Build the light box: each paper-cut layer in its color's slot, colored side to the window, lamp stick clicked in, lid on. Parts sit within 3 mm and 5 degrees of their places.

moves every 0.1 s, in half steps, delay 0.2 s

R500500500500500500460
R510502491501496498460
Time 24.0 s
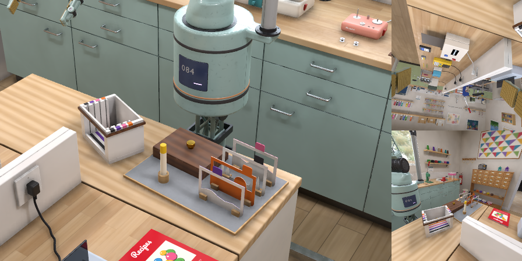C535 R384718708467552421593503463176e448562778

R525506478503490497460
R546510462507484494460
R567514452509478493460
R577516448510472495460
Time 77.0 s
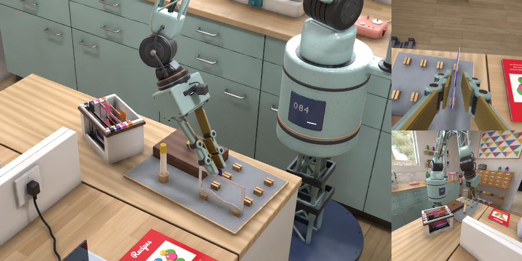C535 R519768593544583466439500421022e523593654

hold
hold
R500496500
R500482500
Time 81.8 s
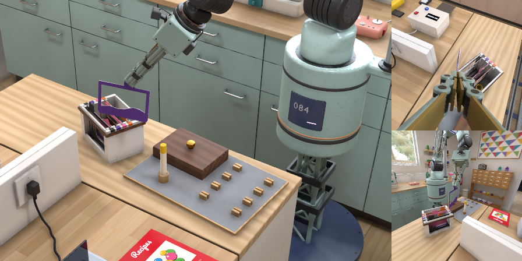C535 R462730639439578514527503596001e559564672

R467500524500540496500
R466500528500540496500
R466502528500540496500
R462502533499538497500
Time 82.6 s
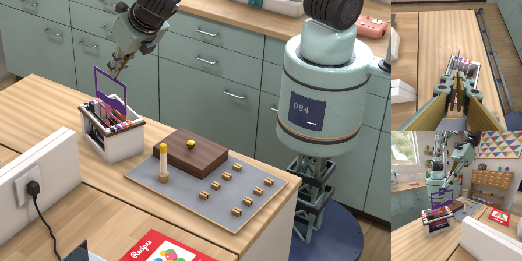C535 R448730651462583542575501566001e543574666

R484516513
R496510505
hold
R500500500500500500500
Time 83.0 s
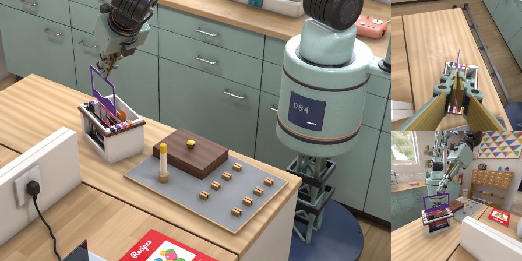C535 R441733656469583546583499556001e534579666

hold
hold
R500512500
R500526500
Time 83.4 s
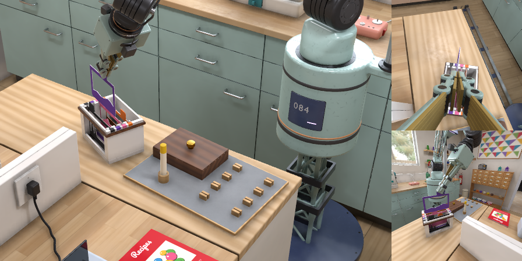C535 R441734656468583546583500556001e534579666

R500538500
R501542498
R501544498
R500550500
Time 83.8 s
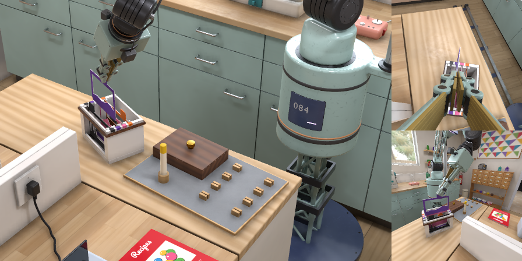C535 R441737657469583546583500556001e532581664

R500562500
R500570500
R500572500
R502564501
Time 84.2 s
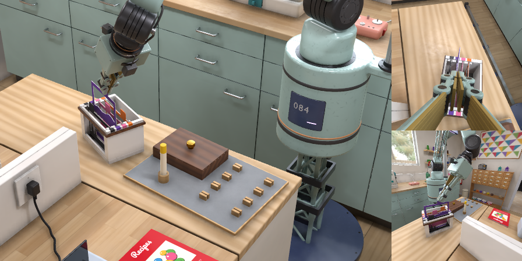C535 R441749656469583547583500556001e526587660

R500554500
R500546500
R500530500
R500514500
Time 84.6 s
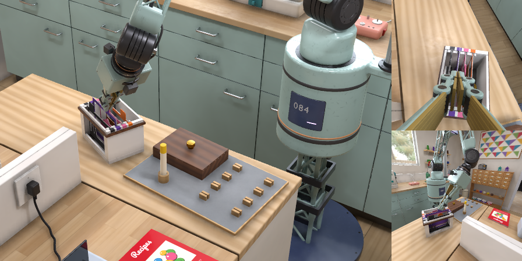C535 R441763656469583547583500556001e520595655

hold
R500500500
hold
hold
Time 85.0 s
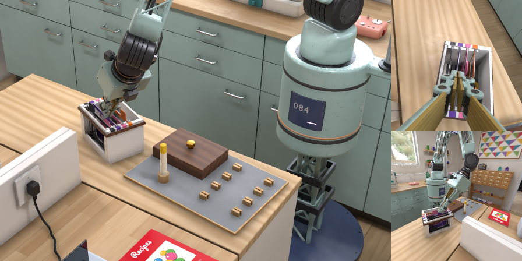C535 R441767657469583546583500556001e518597654

R500500500500500500526
hold
hold
hold
hold
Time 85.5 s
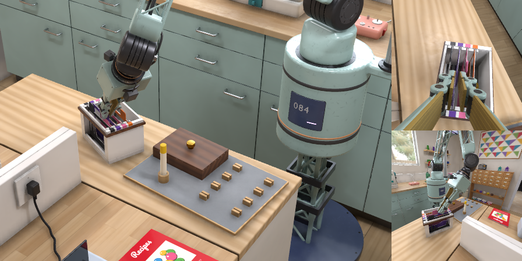C535 R441768656468583547583500556016e518597654

hold
R500494500
R500480500
R507460494500498500500
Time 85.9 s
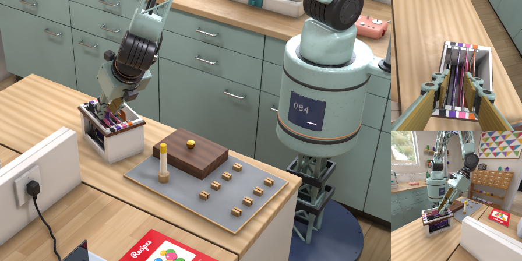C535 R441767656469583547583500556032e518597654

R519444484500492500500
R532446471500484500500
R542462462502472501500
R543482459504466501500
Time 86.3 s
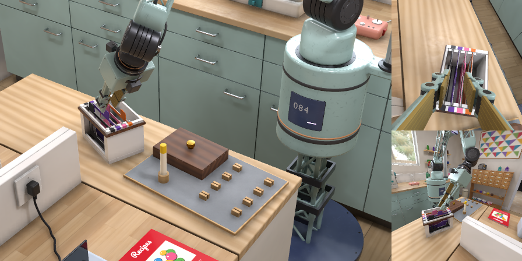C535 R443760655467583546581500558032e523592656

R545490459504464501500
R545494459502464501500
R545496459502464501500
R545496459502464501500
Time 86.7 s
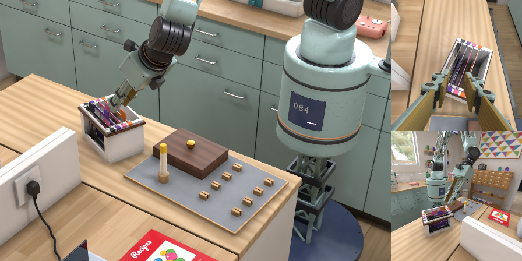C535 R453754646455581537563500577032e534584654

R545498459500462500500
R545498459499462502500
R544498461499464502500
R545500459500464500500
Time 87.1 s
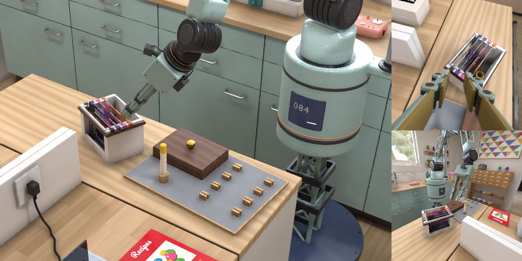C535 R462754638446580526543500590032e544580653

R544498461500464500500
R545500459499462502500
R545502459499462502500
R543504459498466499500
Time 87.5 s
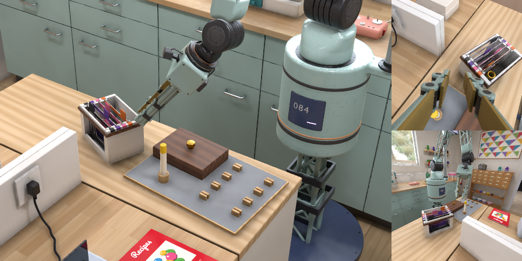C535 R472753628439578509514500599032e551576652

R543504459498472499500
R539506465498480499500
R526508476498488499500
R513508488
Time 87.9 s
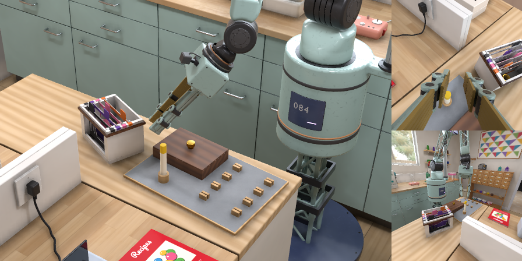C535 R482754620437577494491500600032e555575651

R504504495
hold
hold
hold
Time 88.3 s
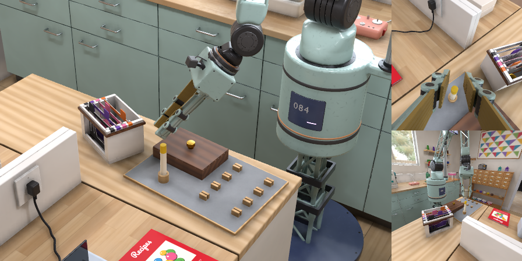C535 R485755617437577492487500599032e557576649

R500514500
R500530500
R500544500
R499546502
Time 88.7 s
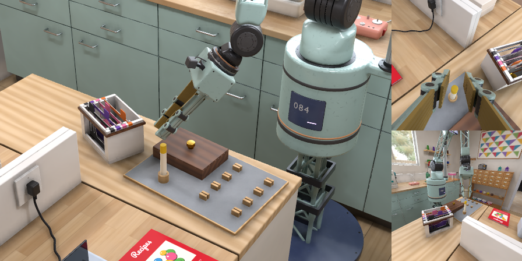C535 R485756617438578492487501599032e556576649

R502540501
R500534500
R500520500
R500512500
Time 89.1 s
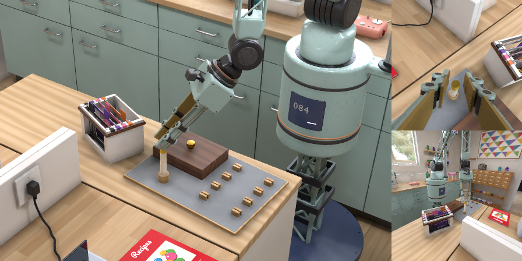C535 R485766617438578492487500599032e551583641

hold
hold
hold
R500500500500500500468
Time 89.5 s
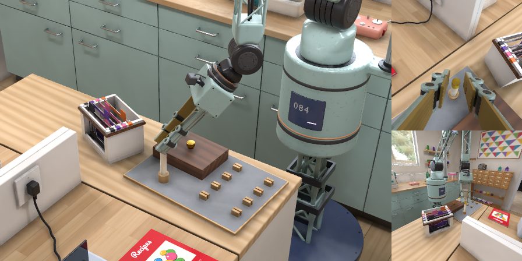C535 R485768617438578492487500599032e549586639

hold
hold
hold
hold
hold
